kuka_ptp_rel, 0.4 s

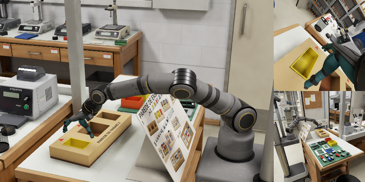R joints -37 51 -40 69 30 34 4, 658 129 86, 0 0 -100, 100 -8 0, 81, tips 12 -23 96, 18 102 96, 3 102 97. Torso joints 586. Base. Camera 21 1259 793, 30 -88 -38, -95 -32 0

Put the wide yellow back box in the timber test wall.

PTP_REL {A1 -0.31, A2 0.24, A3 -0.22, A4 -0.24, A5 -0.14, A6 0.12, A7 0.42}
SET_base({forward -1.3, left -92.2, turn_left 0.17})
